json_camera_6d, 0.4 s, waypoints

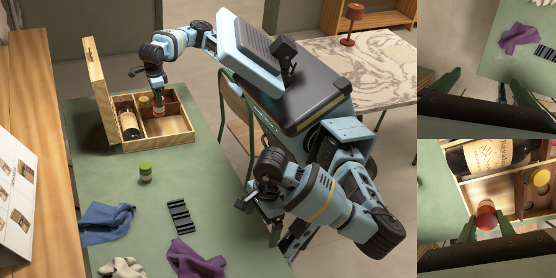R -199 -153 1813, 5 78 63, -30 -59 75, 44. L 136 225 1184, -4 78 62, -43 -58 70, 110. Base. Camera 1192, 3 -78 -62
{"right": {"position": [-0.199, -0.153, 1.813], "rotation": [-0.953, 0.229, -0.199, -0.298, -0.588, 0.751], "gripper": 0.044}, "left": {"position": [0.136, 0.225, 1.184], "rotation": [-0.903, 0.241, -0.356, -0.428, -0.577, 0.696], "gripper": 0.110}, "base": [0.000, 0.000, 0.000]}

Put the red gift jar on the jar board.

{"right": {"position": [-0.226, -0.245, 1.927], "rotation": [-0.954, 0.223, -0.202, -0.298, -0.597, 0.745], "gripper": 0.034}, "left": {"position": [0.136, 0.225, 1.184], "rotation": [-0.903, 0.240, -0.356, -0.428, -0.577, 0.696], "gripper": 0.110}, "base": [0.000, 0.000, 0.000]}
